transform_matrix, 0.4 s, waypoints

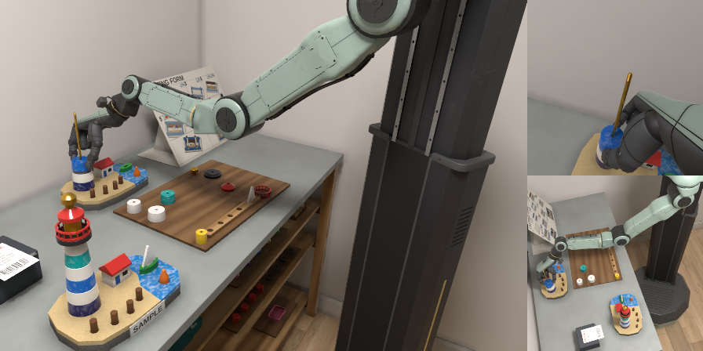R 487 -660 117, 37 17 -91, 42 -91 0, 27, tips 19 24 149, 20 85 150, 8 54 76, -14 51 67. Base. Camera 692 549 634, -51 -74 -43, -84 54 6
matrix: 0.826 0.421 0.375 0.487 0.383 -0.907 0.175 -0.660 0.414 -0.001 -0.910 0.117; gripper: 0.027; thumb: 0.019 0.024 0.149; index: 0.020 0.085 0.150; middle: 0.008 0.054 0.076; ring: -0.014 0.051 0.067
base: 0.000 0.000 0.000

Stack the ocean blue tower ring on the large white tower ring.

matrix: 0.827 0.420 0.375 0.487 0.383 -0.908 0.172 -0.660 0.412 0.002 -0.911 0.110; gripper: 0.011; thumb: 0.020 0.043 0.145; index: 0.023 0.065 0.145; ring: -0.014 0.052 0.067
